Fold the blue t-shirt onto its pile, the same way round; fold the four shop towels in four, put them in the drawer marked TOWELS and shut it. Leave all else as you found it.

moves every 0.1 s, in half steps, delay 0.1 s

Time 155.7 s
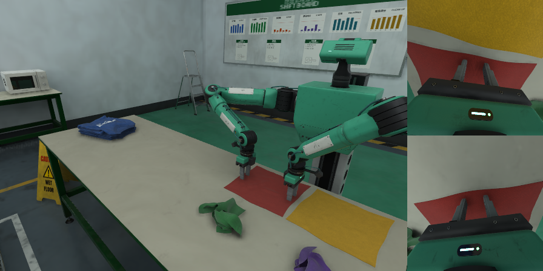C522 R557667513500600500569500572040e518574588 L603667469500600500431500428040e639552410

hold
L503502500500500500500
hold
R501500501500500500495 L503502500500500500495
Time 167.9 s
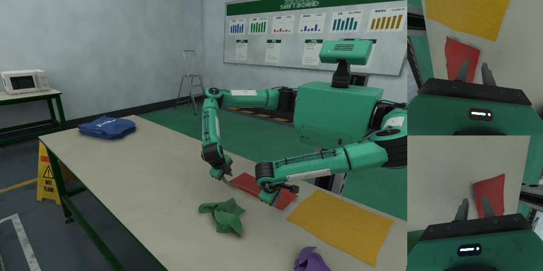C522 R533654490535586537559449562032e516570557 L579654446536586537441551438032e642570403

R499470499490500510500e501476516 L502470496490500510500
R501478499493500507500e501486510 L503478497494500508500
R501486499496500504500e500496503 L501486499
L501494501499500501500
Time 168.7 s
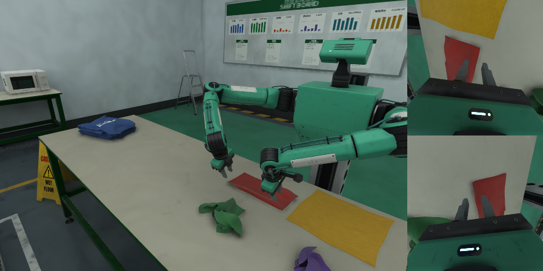C522 R532648490529591530563458566032e516566561 L578649445529591530437542434032e644564402

R510510507493500507500 L508510506493500507500
R511518512487500512500 L512518513487500512500
R514522514484500515500 L514522514484500515500
R515524516484500518500 L515524516484500518500
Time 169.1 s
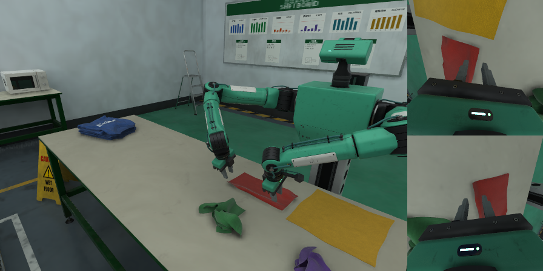C522 R534651491523594524565467568032e516566567 L580652447524594524435534432032e645562402

R514524514484500518500 L515524516484500518500
R514520512484500515500 L514522514484500515500e493480510
R514518512484500512500 L512518513486500514500e490480513
R511514512488500511500 L510514510488500511500e493486510
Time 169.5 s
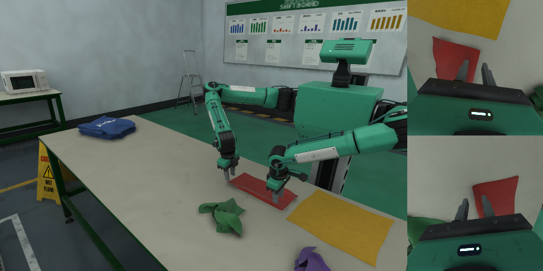C522 R536656494512599513568483571032e516568574 L582657451512598513432517429032e645557403

R510508507493500507500 L507510507491500508500
R507502502496500504500 L506504503
hold
hold
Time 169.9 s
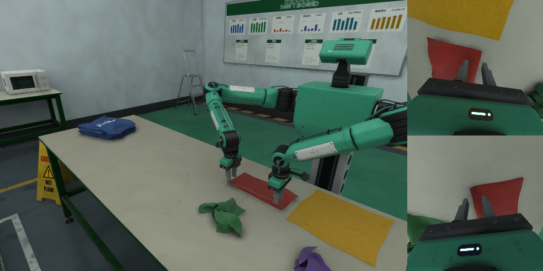C522 R538658495507599507569490572032e516568576 L583659452507599508431511428032e644556404

hold
R503502500 L503504500
R503508500 L503508500499500501500
R504514502499502501500e499502496 L501514499497500503500
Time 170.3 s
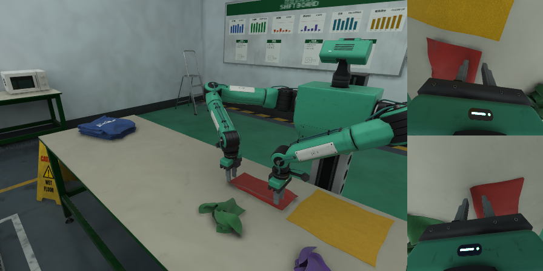C522 R538659495507599507569490572032e516569576 L583660452507599507431510428032e644556404

R507518502497502503500e499502496 L503518497
R507520502 L503520497499502501500
R507520502497500503500 L503520497497502503500
R506516500 L501516499
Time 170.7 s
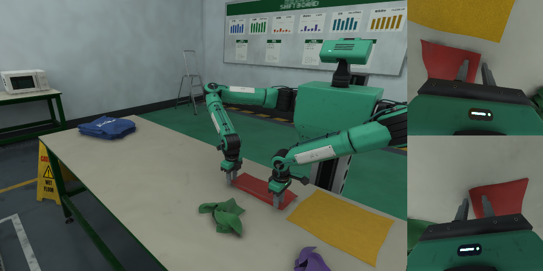C522 R539664496505600505570493571032e516570575 L583665451506600505430508429032e643558404

R504514502499502501500 L501514499498500504500
R504512502499502501500 L503512497
R504508502 L504510499499502501500
R503502500
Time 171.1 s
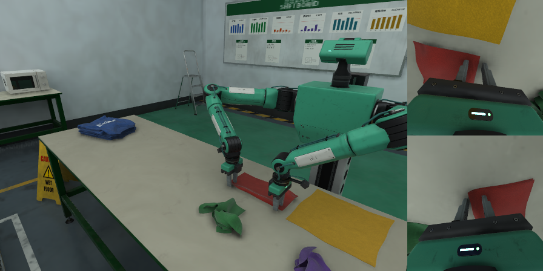C522 R539667496505600504570494571032e516571575 L583667451504600504430506429032e642560404

R503500500
hold
hold
R504502502501500501494 L504500502501500499494
R507502504501500499489 L506500503503500497489
